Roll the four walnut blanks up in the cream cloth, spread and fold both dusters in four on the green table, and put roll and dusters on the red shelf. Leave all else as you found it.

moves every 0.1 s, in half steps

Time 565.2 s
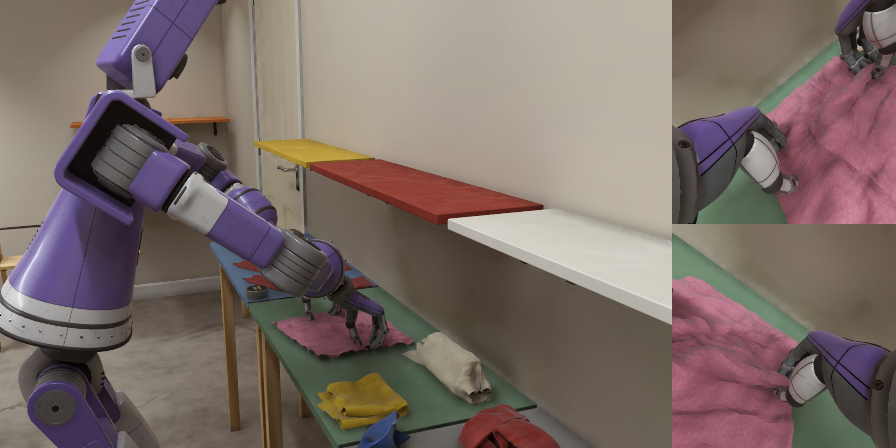C512 R512648601500600500596500528013t515534624i521561625m504564625r487557622e478577522 L488648646503600501402503478040t514483624i521430625m504428625r487431622e413554673

L500516502501500496500
Lt501489499i500505500m500504500r500503500
Lt501492499i500504499m500504499r500504500
L500514502t501494499i500504499m500505499r500504500
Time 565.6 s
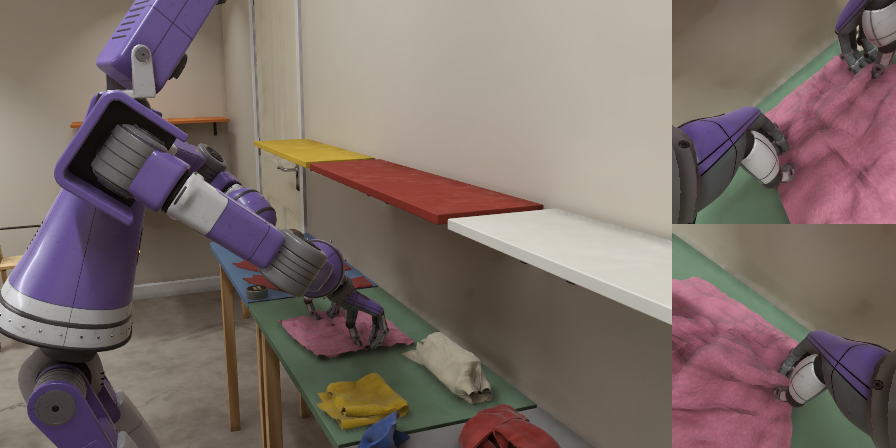C512 R512648601500600500596500528013t515534624i521561625m504564625r487557622e478577522 L488648646504600501402504478018t515468622i521437624m504433624r487435622e413555673

L500514500t501495500i500504500m500504500r500504500
Li500503500
Lm500502500r500503500
Lt500502501i500501500m500502500r500503500
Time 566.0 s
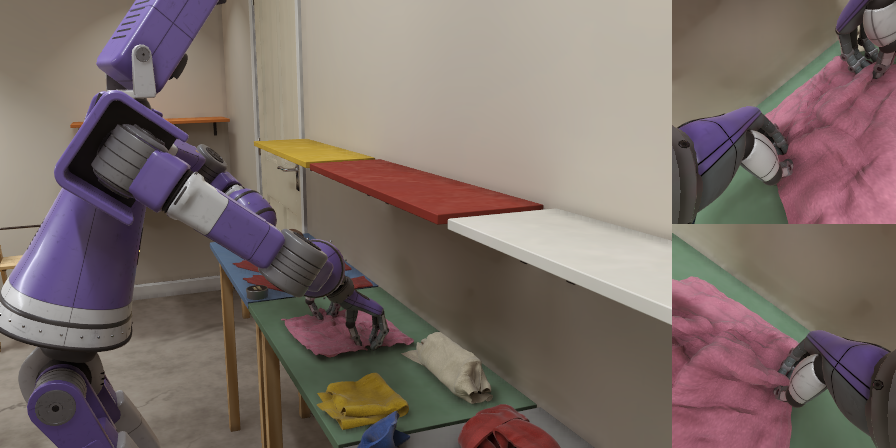C512 R512648601500600500596500528013t515534624i521561625m504564625r487557622e479577522 L489648646505600501403505478009t516463621i521441624m504437624r487439622e412555673

Lt500504502i500499501m500501501r500503500
Lt500506502
L500512502500500498500t499509502i500495501m500497501r500496500
L502512502501500496500t499515503i500488502m500490502r500488500
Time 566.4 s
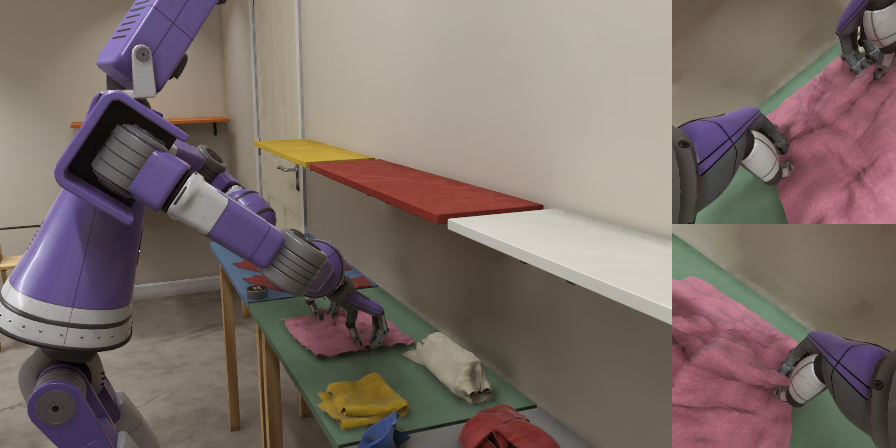C512 R512648601500600500596500528013t515534624i521561625m504564625r487557622e479577522 L489648646507600501403507478012t516465622i521439624m504437624r487439622e412555673

L506512503501500496500t499518503i500484501m500486501
L507510503503500494500t499519503m500487501r500487500
L509510504503500493500t499519502i500493500m500493500r500491500
L509510504501500492500t499519502m500498500
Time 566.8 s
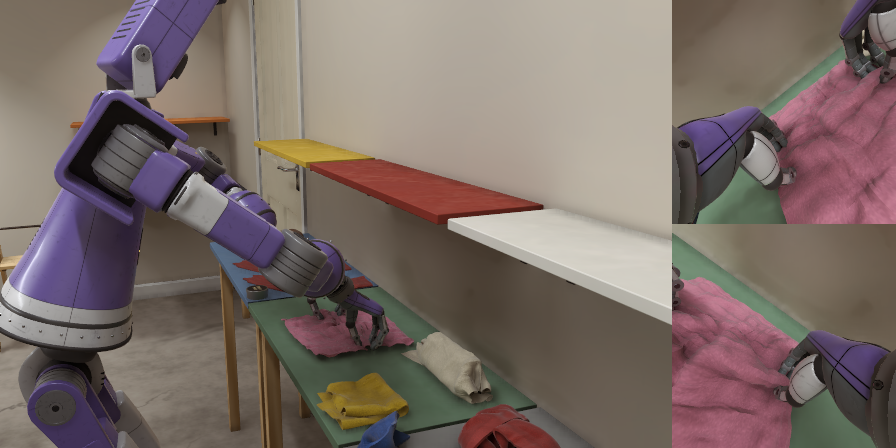C512 R512648601500600500596500528013t515534624i521561625m504564625r487557622e479577522 L492647647511599503403512478038t516476623i521424625m504423626r487424622e412556672

L506512503501500494500t499518501i500499500
L504512503501500494500t499516501
hold
Lt499513501
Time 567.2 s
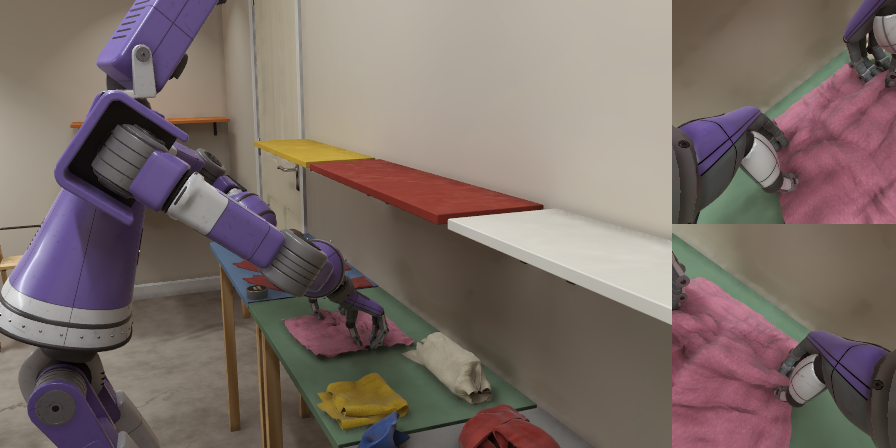C512 R512648601500600500596500528013t515534624i521561625m504564625r487557622e479577522 L494647647514599503404515478045t515483624i521424625m504423626r487423622e411558672

hold
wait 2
L494520501500502508500
L494524501499502516500t499510501
L494528501496500520500
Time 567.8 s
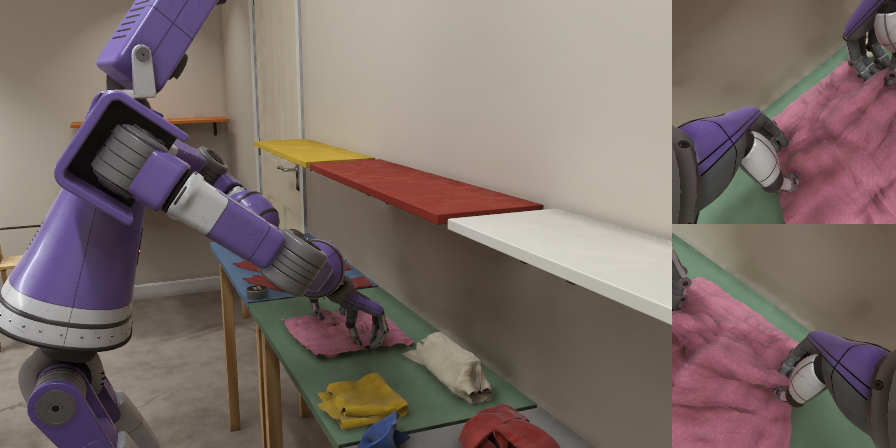C512 R512648601500600500596500528013t515534624i521561625m504564625r487557622e478577522 L494647647509600502403509479045t515483624i521424625m504423626r487423622e414556672

L494528501497500518500t499511501
L492528500500500512500
hold
hold
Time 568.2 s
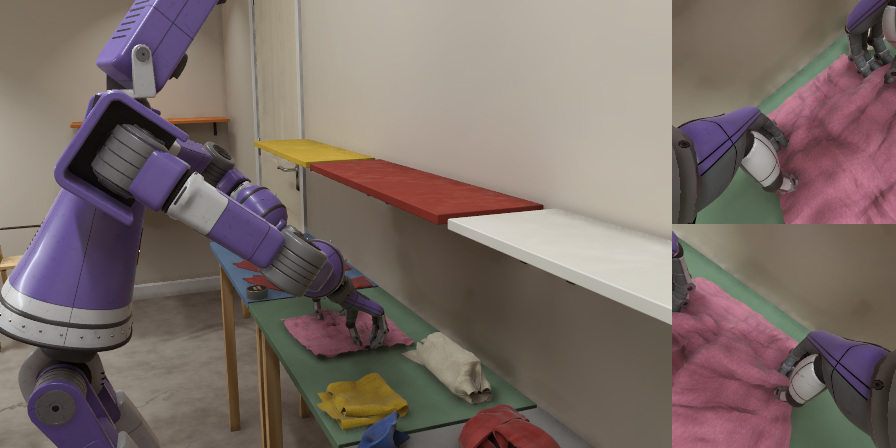C512 R512648601500600500596500528013t515534624i521561625m504564625r487557622e478577522 L494648647500600500402500478046t514484624i521424625m504424625r487423622e418553671

Lt501500500i500502500m500501500r500505500
Lt501493500i500504500m500502500r500506500
L487526502t501487498i500507499m500504499
L486526501t502486498i500508499m500504499
